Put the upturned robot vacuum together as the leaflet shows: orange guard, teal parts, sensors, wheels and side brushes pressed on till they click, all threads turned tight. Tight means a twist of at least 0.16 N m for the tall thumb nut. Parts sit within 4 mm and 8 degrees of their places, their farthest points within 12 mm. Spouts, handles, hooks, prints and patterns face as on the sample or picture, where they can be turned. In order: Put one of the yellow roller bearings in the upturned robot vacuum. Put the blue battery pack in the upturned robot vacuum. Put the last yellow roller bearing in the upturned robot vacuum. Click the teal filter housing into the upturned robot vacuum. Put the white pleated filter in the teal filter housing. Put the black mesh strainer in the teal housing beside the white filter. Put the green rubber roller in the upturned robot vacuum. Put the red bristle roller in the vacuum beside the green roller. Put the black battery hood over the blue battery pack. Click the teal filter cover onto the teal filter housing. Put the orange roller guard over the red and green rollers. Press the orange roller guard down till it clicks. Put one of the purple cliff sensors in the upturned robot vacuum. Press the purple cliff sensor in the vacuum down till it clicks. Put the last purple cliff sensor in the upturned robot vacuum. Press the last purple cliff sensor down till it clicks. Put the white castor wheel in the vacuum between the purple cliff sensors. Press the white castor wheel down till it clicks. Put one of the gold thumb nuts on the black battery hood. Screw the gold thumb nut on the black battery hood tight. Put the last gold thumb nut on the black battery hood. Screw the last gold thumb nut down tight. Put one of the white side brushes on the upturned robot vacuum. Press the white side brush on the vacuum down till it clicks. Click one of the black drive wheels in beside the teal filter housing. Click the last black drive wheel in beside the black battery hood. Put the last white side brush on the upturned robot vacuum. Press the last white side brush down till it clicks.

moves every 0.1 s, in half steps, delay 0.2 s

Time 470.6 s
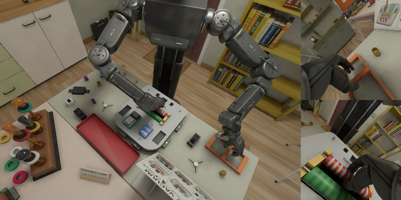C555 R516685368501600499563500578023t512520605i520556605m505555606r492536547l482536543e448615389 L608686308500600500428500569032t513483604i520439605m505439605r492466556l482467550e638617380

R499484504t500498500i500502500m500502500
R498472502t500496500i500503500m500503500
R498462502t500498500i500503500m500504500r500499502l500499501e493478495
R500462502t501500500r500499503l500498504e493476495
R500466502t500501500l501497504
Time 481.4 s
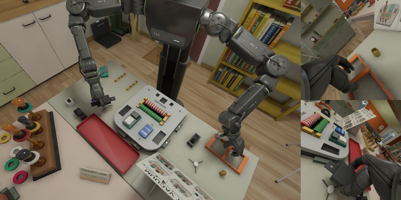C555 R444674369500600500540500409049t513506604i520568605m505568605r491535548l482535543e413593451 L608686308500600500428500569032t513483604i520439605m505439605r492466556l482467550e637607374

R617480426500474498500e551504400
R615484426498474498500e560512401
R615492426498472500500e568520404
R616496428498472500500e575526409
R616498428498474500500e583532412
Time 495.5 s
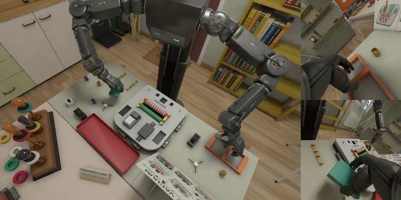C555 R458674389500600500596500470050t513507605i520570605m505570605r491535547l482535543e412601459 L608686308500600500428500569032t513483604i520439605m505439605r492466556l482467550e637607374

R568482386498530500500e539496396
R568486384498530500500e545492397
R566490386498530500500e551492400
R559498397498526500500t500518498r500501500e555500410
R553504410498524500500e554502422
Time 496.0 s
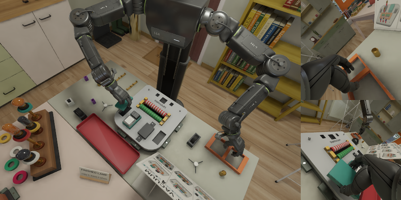C555 R473670364500600501587500450050t513507605i520570605m505570605r491535547l482535543e419600438 L608686308500600500428500569032t513483604i520439605m505439605r492466556l482467550e637607374

R539514430496518501500e547508441
R530520450496514501500
R514522472
R507520489498504500500
R500514500
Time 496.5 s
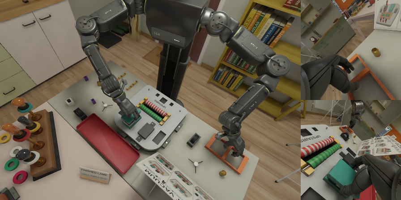C555 R483672347500600500578500438050t513507605i520570605m505570605r491536547l482535543e430601422 L608686308500600500428500569032t513483604i520439605m505439605r492466556l482467550e637607374

hold
hold
R498498502
hold
R498498502500500498500
R495500505499500492500
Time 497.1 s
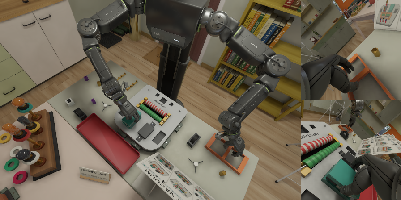C555 R483675346500600499578500437050t513507605i520570605m505570605r491536547l482535543e432603420 L608686308500600500428499569032t513483604i520439605m505439605r492466556l482467550e637607374

R489500506498502482500
R485502506497502478500
R485504506495502480500
R493506507494500487500
R499504508
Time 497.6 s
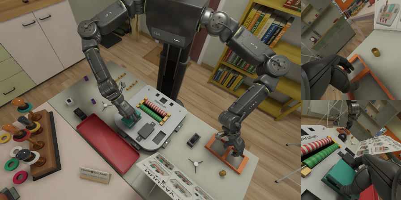C555 R482675347509600498577492437050t513507605i520570605m505570605r491536547l482535543e430606423 L608686308500600500428499569032t513483604i520439605m505439605r492466556l482467550e637607374

R505500509
R505498509496500503500
R505500507493500505500
R503502506491500507500
R503502504491500507500
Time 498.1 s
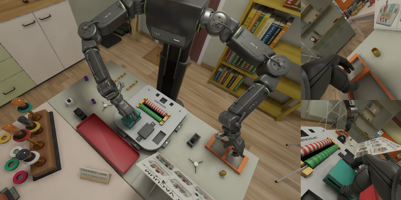C555 R482676348513599495577487437050t513507605i520570605m505570605r491536547l482535543e429610426 L608686308500600500428499569032t513483604i520439605m505439605r492466556l482467550e637607374

R504500499
R504500497
R504498497
R504500497500500502500
R504504499505500507500e511484478
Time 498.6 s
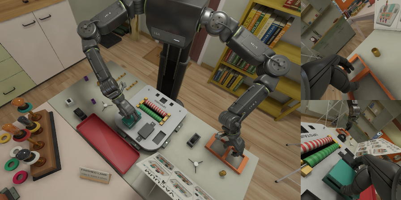C555 R483676347509599491577487438050t513507605i520570605m505570605r491536547l482535543e429608426 L608686308500600500428499569032t513483604i520439605m505439605r492466556l482467550e637607374

R502508500510500513500
R500510500512500515500
R500512502510500513500
R501510504507500509500
hold
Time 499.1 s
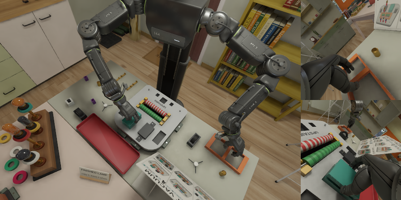C555 R483678346502600496578496437050t513507605i520570605m505570605r491536547l482535543e431605422 L608686308500600500428499569032t513483604i520439605m505439605r492466556l482467550e637607374

R498500502
R498500502500500502500
hold
hold
hold
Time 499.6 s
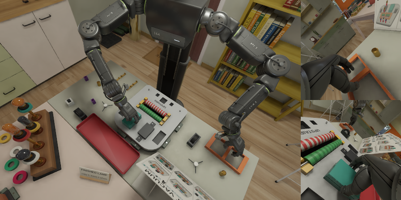C555 R483679347499600499578500437050t513507605i520570605m505570605r491536547l482535543e432604420 L608686308500600500428500569032t513483604i520439605m505439605r492466556l482467550e637607374

hold
R499502504t501522497i499490499m499489498
R499506504t502535492i499483498m499483496r500500501
R499512504t503542488i498480497m499479494
R500520502t504543486i498478496m500478493
R500524502m500477493r500500499
R498528502m500478494
R498530502
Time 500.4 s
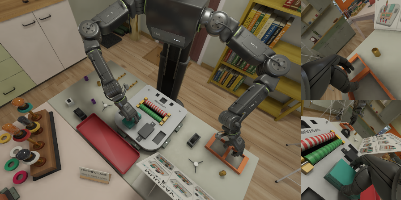C555 R483680347499600498578500437049t512508605i520569605m505569605r491536548l482535543e432605420 L608686308500600500428500569032t513483604i520439605m505439605r492466556l482467550e637607374

R498526502
R499510504
R497494504
R496492503
hold
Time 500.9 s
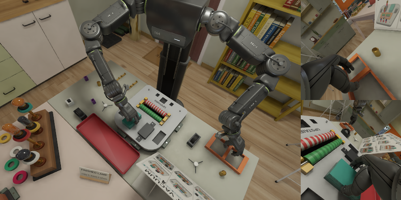C555 R483680347499600498578500437049t512507604i520568605m505568604r491536547l482535543e433606420 L608686308500600500428500569032t513483604i520439605m505439605r492466556l482467550e637607374

hold
R499496504
hold
L501498504
L505504507
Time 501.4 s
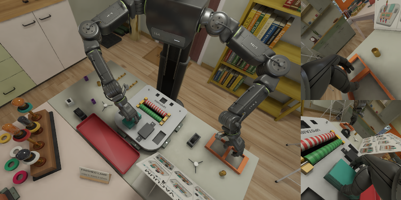C555 R483679347499600499578500437049t513508604i520569605m505569605r491536547l482535543e432605420 L608686308500600500428499569032t513483604i520439605m505439605r492466556l482467550e637607374

L509510509500498500500
L509520509
L505526505
L501524504
L499518504
L501508504498500498500
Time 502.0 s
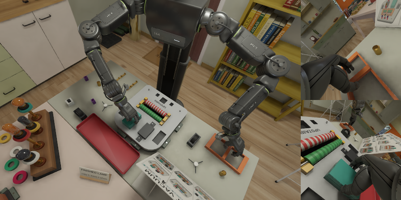C555 R483679347499600499578500437049t513508604i520569605m505569605r491536547l482535543e432605420 L609689309500600501427499569032t513483604i520439605m505439605r492466556l482467550e637608374

hold
hold
L498498502
hold
hold
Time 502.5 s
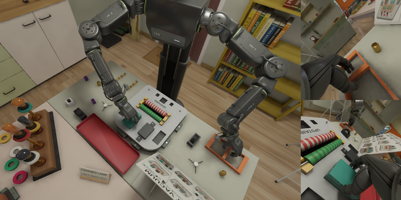C555 R483679347499600499578500437049t513508604i520569605m505569605r491536547l482535543e432605420 L609692309500600500427500569032t513483604i520439605m505439605r492466556l482467550e636609374

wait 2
L496496503
hold
Rt502542487i498478496m500478493
hold
L501498504
hold
Rt501523497i499489499m499488498 Lt500495500i500504500m500504500
Rt501500500i500500501m500499500 L498496502
R499494504t500499500i500501500m500501500 Li500504500m500504500
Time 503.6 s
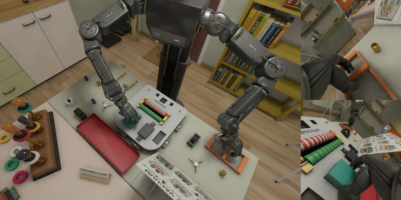C555 R483679347499600499578500437049t513508604i520569605m506569605r491536547l482535543e432605420 L609692309500600500427500569032t513483604i520439605m505439605r492466556l482467550e636609374

Rt500499500i500501500m500501500 Lt500496500i500504500m500504500
R498492502t500499500i500502500m500501500 Li500504500m500504500
R500488502t500498500i500502500m500502500 L501498504t500497500i500504500m500504500
R497476506t500493500i500508500m500508500r500500502l500499503 Lt500497500i500505500m500504500
R490462513m500510500r500499503e487472506 Lt500497500i500504500m500504500
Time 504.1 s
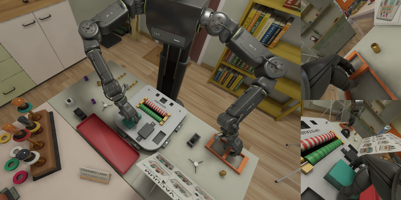C555 R483679347499600499578500437055t513505604i520572606m506572605r491536547l482535543e432605420 L609691309500600500427500569019t513476604i520445605m505445605r492466556l482467550e636609374

R472454530t500496500i500504500m500506500r500498506l500498505 Lt500496500i500505500m500504500
R448458553500498500500t499500500m500500499 Lt500496500i500505500m500504500
R425472574500496498500t500501500m500498500r500500503l500500502 L498494502t499500500i500501500m500501500
R411486588502494498500r500500502l501500501 L497484504500502500500t500494498i500502499m500502499r500500499l501500499
R404498597502494498500t500501500r500500502l501500501e443500604 L491468505500506500500t501487496i499505498m500505498r500500497l501500498
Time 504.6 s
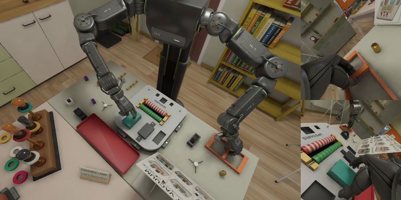C555 R477671352498600498578500438067t513499604i520579606m506579605r492534553l481533548e427599424 L609691309500600500427500569011t513474605i520450606m505450605r492466556l482467550e636609374

R402506600502494500500e451500605 L481446507500514500500t502483494i499507497m500507496
R400510600502494500500l500500501e459502606 L469424510500524500500l501500498
R400512600502494500500r500500501l500500501e468506607 L458404516500534500500i498509497m499508496r500500498l501500498
R400514600502494500500e475504604 L444406519500546500500t502485495r500500498
R400514600502494500500e482500597 L429430525500558500500r500500498l500500498
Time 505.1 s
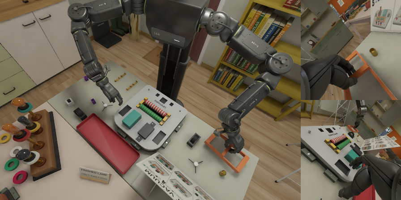C555 R457671372499600499581500441066t513500604i520578606m506578605r492534555l482533549e415598447 L605682310500600500434500575009t513472604i520450605m506450605r492466553l483467548e639605375

R400514598502494500500 L417460529500568500500r500500498l500500498
R400512598502494500500 L411480532500572500500
R400514598502494500500 L412488534500574500500r500500498l500500498
R402512598500494500500 L414492536500572502500
R402512598500494500500 L414492537500574502500
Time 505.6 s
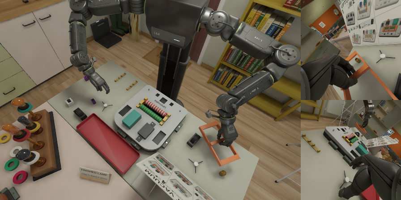C555 R435674393500600499583500444066t513500604i520578606m506578605r492534555l482533550e411599469 L589670315501600500474501597009t513472604i519450605m505450605r492467550l482467545e642598378

R402512598502494500500 L414492537500574502500r500499499l500499499
R402512598502492500500 L416492539500574500500
R404512595 L417492541500574500500
R411512588500494502500 L417492543502574502500
R420512581502496502500 L419492545502574502500m500507497r499499499l500499499
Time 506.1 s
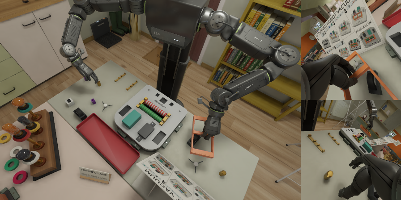C555 R413677414501600499586499449066t513500604i520578606m506578605r492534555l482533550e412598484 L571668323501600499528500596009t513472604i519450605m505450605r492466548l482466543e642598377

R434514565502496502500e501496504 L419492545500574502500
R450518551502496500500 L421492547500574502500
R468520532 L422492549500572502500
R484522518 L422492551500572500500
R495516507 L424492552500574500500
